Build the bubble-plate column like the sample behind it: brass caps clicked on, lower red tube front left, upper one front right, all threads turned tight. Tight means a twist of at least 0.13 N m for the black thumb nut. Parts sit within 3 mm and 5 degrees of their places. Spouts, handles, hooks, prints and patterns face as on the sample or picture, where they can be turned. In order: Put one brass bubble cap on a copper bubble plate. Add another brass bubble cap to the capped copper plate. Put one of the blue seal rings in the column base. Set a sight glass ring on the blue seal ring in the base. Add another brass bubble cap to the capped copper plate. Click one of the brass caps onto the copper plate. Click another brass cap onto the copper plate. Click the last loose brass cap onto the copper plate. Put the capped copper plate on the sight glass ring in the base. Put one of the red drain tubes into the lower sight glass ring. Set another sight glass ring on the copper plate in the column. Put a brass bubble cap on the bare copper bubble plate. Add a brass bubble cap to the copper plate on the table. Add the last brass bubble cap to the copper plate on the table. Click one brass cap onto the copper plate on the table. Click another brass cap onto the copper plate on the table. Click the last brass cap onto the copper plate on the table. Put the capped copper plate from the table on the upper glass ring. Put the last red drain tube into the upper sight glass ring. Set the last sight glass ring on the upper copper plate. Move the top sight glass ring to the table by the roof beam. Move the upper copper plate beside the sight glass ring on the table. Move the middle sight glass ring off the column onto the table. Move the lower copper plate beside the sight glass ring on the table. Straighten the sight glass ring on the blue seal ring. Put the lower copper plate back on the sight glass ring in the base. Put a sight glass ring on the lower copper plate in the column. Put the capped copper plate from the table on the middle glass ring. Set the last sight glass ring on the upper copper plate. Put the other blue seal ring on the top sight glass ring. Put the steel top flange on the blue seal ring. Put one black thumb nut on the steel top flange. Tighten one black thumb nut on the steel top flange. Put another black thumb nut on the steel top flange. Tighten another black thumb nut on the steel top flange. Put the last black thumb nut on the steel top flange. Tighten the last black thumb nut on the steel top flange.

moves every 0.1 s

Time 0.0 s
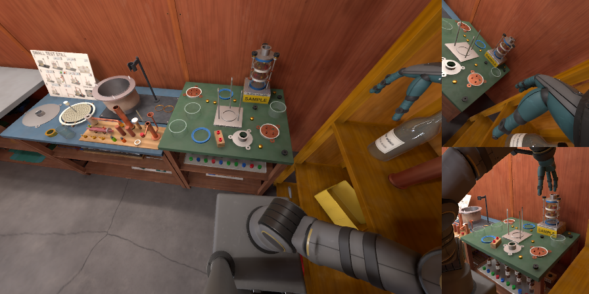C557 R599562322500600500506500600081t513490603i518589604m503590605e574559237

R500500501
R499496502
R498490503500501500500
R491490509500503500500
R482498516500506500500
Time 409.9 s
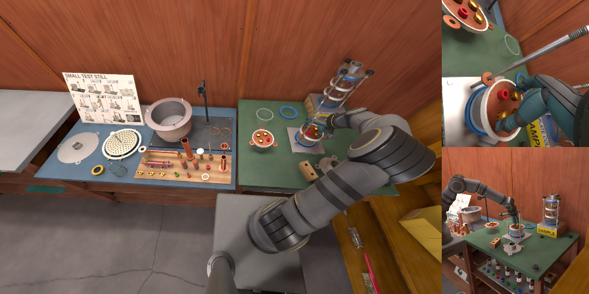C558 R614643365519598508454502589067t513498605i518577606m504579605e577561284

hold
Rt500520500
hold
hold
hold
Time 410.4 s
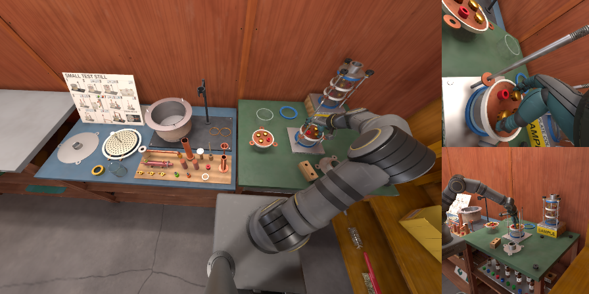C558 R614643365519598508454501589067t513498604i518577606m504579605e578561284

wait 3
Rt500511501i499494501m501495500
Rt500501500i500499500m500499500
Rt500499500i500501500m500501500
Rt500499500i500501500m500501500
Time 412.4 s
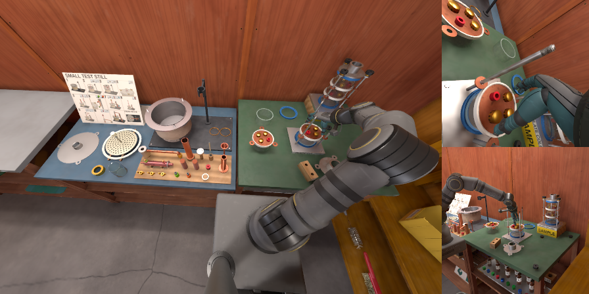C558 R613636365519598508453502589079t513493604i518585606m504585605e575559283

hold
hold
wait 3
R500491501t500496499i500504499m500505500
R500481501500501500500t500491496i500510496m500510497
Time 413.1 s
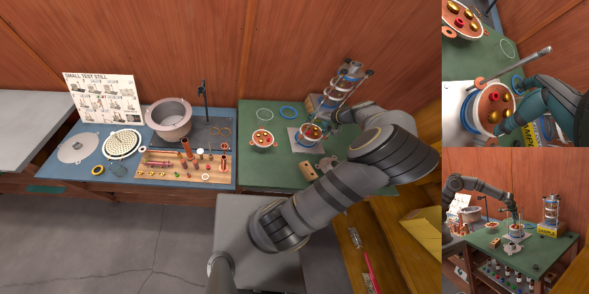C558 R613634365519598508454501589081t513492604i518587605m504588606e575558283

R498466505500503500500t500486493i500515492m500515493
R495458511499505501500t500484491i499516490m500516490
R488453522499508502500t500485490i500516489m500513491
R480455532499510504500i500511491m500509493
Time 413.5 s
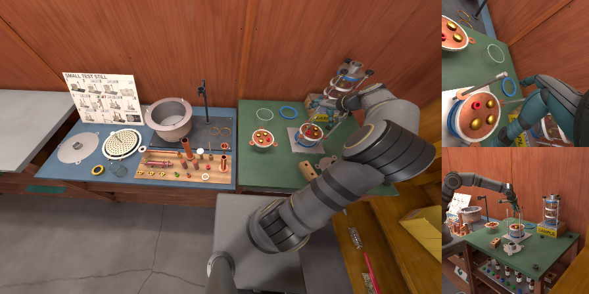C558 R611620370518598506460502592081t513473594i518603597m503605595e571556283

R471463540499511504500i500508493
R465473544499510505500
R459484545499508504500i500501497
R455492544499507505500
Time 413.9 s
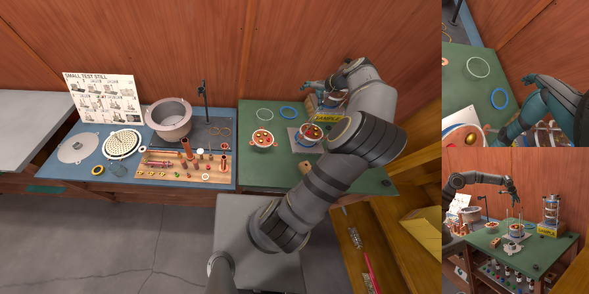C558 R598611385513599503471501596081t513471591i518608592m503608593e566557290

R451500541499507505500
R449506538500507505500
R449513533500507504500i500501500
R449520528500507504500
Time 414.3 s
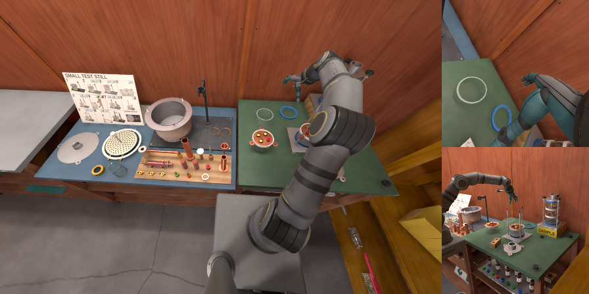C558 R580613398507600501479501598081t513471591i518608591m503608593e561560298

R452530522500508505500
R457539516500508505500
R467547510500508504500
R477550505500507503500
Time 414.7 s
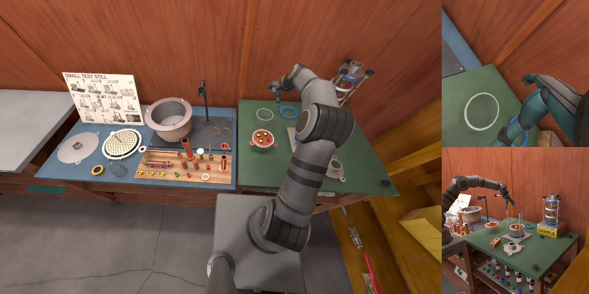C558 R566627404502600500489500599081t513471591i518608591m503608593e556562303

R487547501500505502500
R493540500500503501500
R497529500500502500500
R499520500
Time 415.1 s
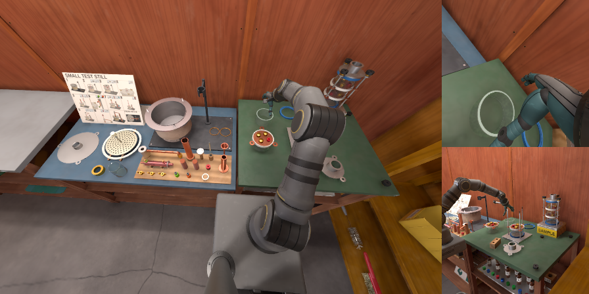C558 R563641404501600500493500600081t513471591i518608591m503608593e555565306

R501510500
hold
hold
hold
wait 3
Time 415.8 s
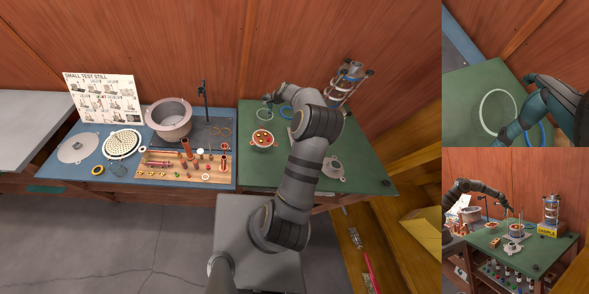C558 R563643404501600500493500600081t513471591i518608591m503608593e555566306

R500511500500500501500t500505504i500495504m500495504
R500521500
R500530500t500504503i500495504
R500530500i500495504m500495504
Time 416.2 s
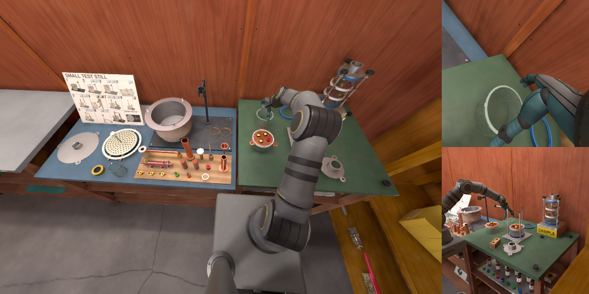C557 R561649404500600500493500600081t513475595i518603595m503603596e555567308

R500526500501500500500i500495504m500495504
R501520500t500502501i500495504
Rt500503502i500494504m500495503
R500504500t500504502i500493504m500495503
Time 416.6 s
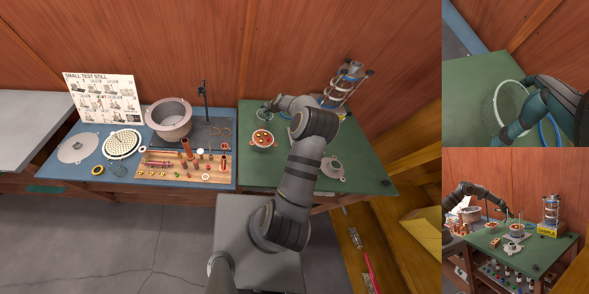C557 R562655404500600500493500600081t513477596i518598600m504599600e557570310

Rt500504502i500492504m500495503
Rt500504502i500496502m500495503
Rt500502502i500499500m500495503
Rt500498499m500495502
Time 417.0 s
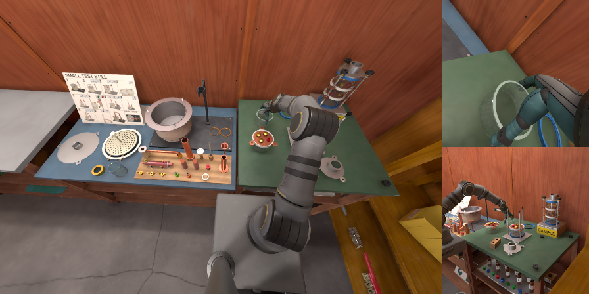C558 R563656404500600501493499600081t513481598i518593602m504592604e558571310

Rm500494501
Rm500494500
Rt500505503i500498501m500499500
R501498500t500511505i500495502
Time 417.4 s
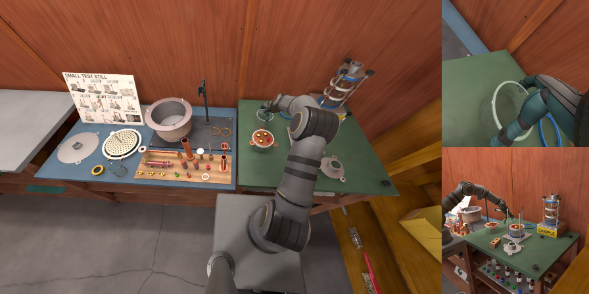C558 R563656404500600500493500600081t513480598i518592602m504589605e558571310

R501491500t500515506i500493503m500498501
R501481500t500511503i500493502m500495501
R501465499t499508502i500491503m500492501
R503452497500501500500t499506501
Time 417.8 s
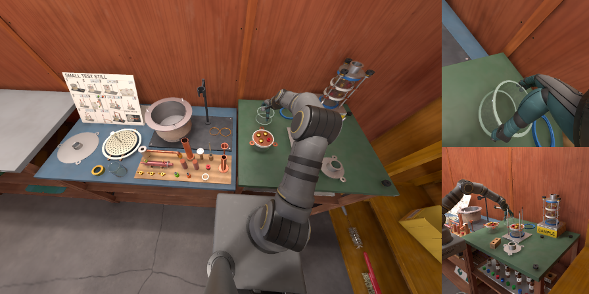C557 R562650404500600500493500600081t514486601i518592602m503591605e556568308

R507442494500502500500
R511438491500503500500
R515437487500505500500
R519439484500506500500
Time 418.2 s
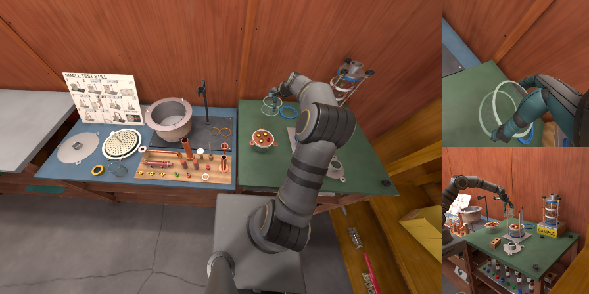C557 R565629401500600500496500600081t514486601i518592603m503591605e554560301

R524442480500507500500t498505501
R528445477500508500500
R532449474500510500500
R535452472500511500500
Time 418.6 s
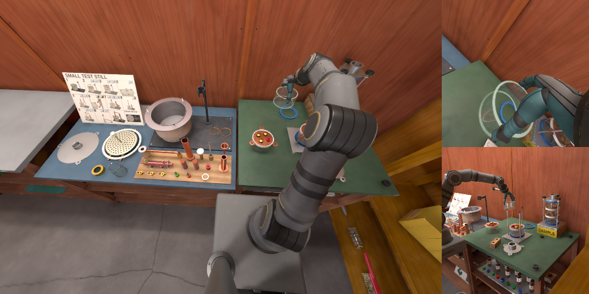C558 R577609392500600501508499600081t513486601i518591603m503591605e553554292

R539457469500513500500
R542461467499514500500
R545466466499515500500
R547472465500517500500
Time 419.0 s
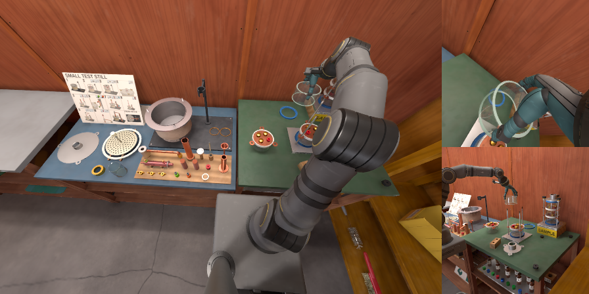C558 R592595380500600500525500597081t513486601i518591603m503590605e553550285

R548482465500518500500t498504501i499492502m501492501
R547495467500519500500
R542512473500518500500
R535528479500517500500
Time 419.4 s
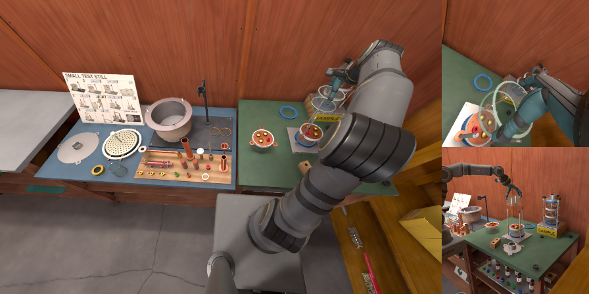C558 R607595369500600501546499589081t513485600i518590603m504590605e553548280

R525544486499513500500
R516555491499510500500
R509561496500507500500
R504559499500505500500
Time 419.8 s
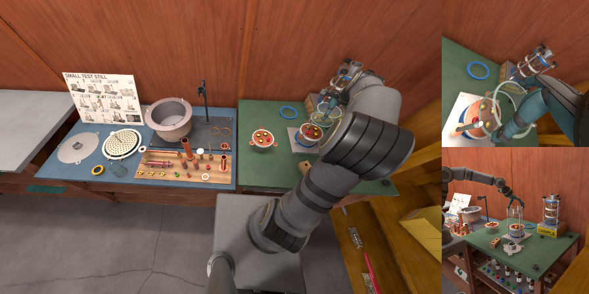C558 R613611366499600501556500583081t513485600i518590603m504590605e554549281

R502551500
R501542500
R501530500500501499500
R500520500
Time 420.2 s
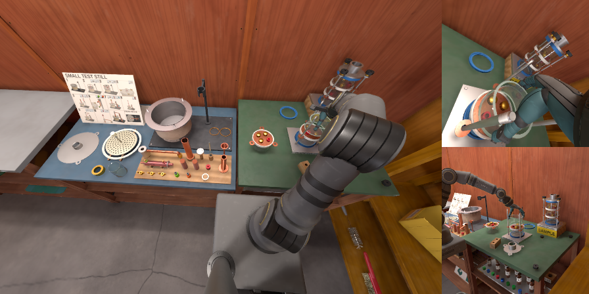C558 R614628366500600500559500581081t513485600i518590603m504590605e557551285

R499509500
hold
R500500500
hold
hold
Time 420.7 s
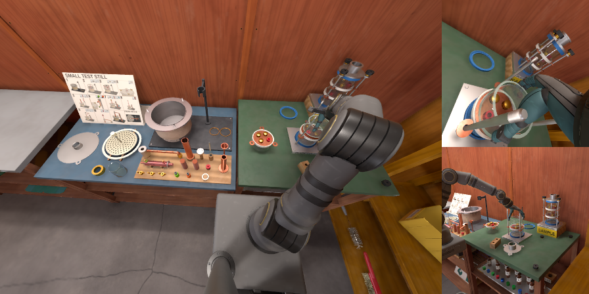C558 R613630366500600501559499581081t513485600i518590603m504590605e557551286

hold
hold
R500503501501500500500
R500506502502500499500
R501509502503500499500
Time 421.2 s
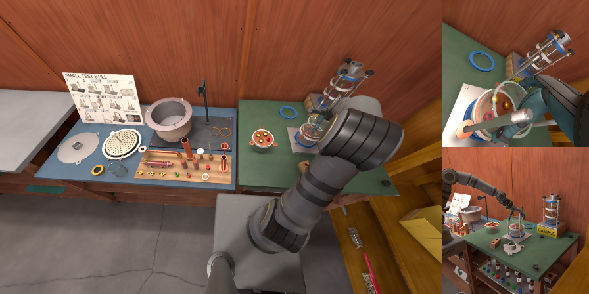C558 R614632366501600502559498581081t513485600i518590603m504590605e557552286

R501507502
R501505501t500504501i498493502m501491501
hold
hold
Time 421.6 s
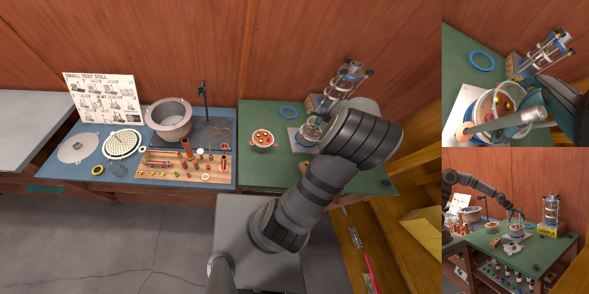C558 R614633367501600503559497581081t513484600i517590603m504589605e558552287

hold
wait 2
Rt498505502i500494502m501493502
hold
hold
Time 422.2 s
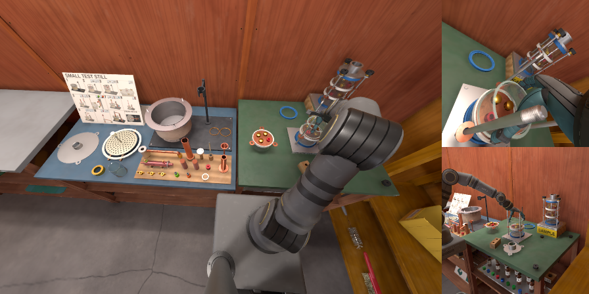C558 R614633367501600503559497581081t513484600i518590603m504589606e558552287

R500500500499500498500
R500501500499500497500
R499503500499500497500
R500504500
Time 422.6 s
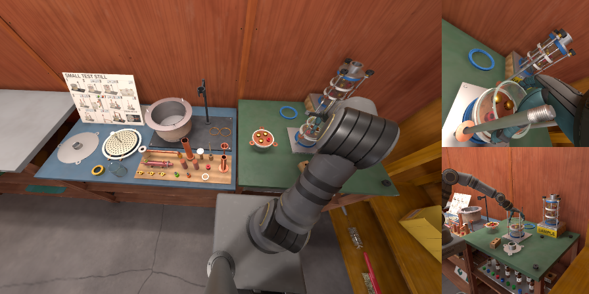C558 R614634367504600502559496581081t513484601i518590603m504590606e557552287

hold
hold
hold
hold
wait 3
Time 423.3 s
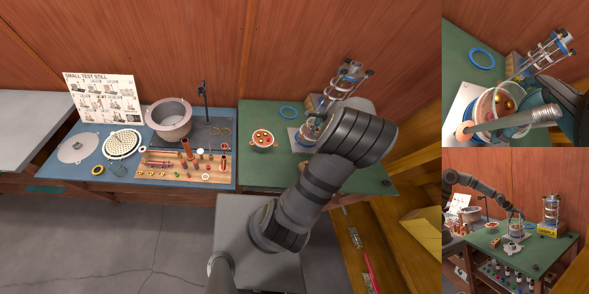C558 R614635367504600502559496581081t513484601i518590603m504590606e557552288

R500500501t499503500i500496501m500496500
Rt501500500i500499500m500500501
Rt500499499i500501499m500501499
Rt500498499i500502499m500502499
